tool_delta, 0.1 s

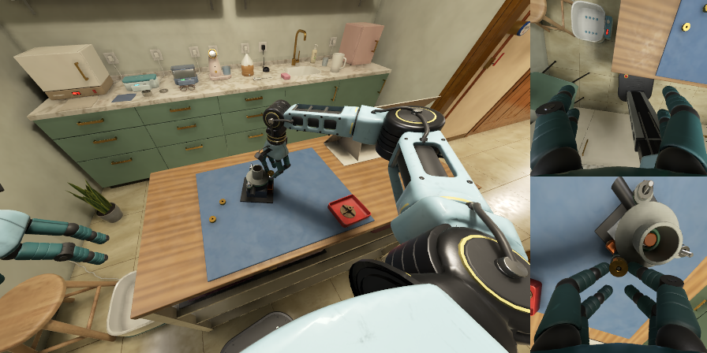R 36 468 477, 0 100 0, -72 0 69, 21, tips 18 -19 131, 19 19 131, -19 16 131, -19 -16 131. L -329 289 82, 0 100 0, 88 0 47, 112, tips 19 66 131, 19 -66 131, -19 -66 131, -19 66 131. Base. Head -28 47. Camera 585, 0 73 69, 100 0 0

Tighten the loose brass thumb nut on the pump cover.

R501498501500500514484t500506498i500491497m500491496r500508496 L500500500 B500500500 E501500
